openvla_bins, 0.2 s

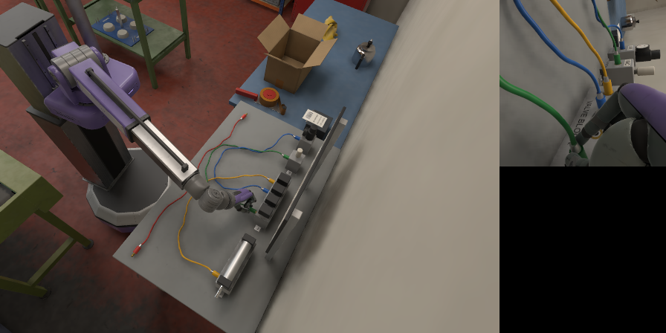R -3 169 1152, 46 67 58, 46 -74 49, 0, tips 16 35 121, 16 60 122, 7 34 83, -8 31 75, -17 31 66. Base. Camera 1126, 10 -51 -86

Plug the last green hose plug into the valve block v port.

131 131 126 130 117 110 1 128 130 127 128 125 127 128 127 125 128 127 125 129 128 125 128 128 128
